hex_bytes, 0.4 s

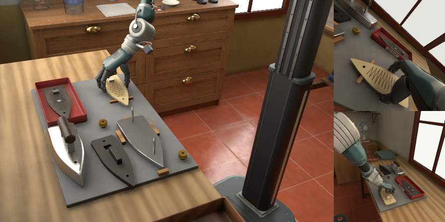R -155 639 1104, -2 100 -2, -90 -3 -42, 68, tips 15 5 125, 24 88 125, 7 89 125, -10 40 58, -21 40 53. Base. Camera 669, 3 55 83, 100 -5 0

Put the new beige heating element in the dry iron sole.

8027FF7658008008007288008008008008008008008008008008008007FC80B7E9800800800
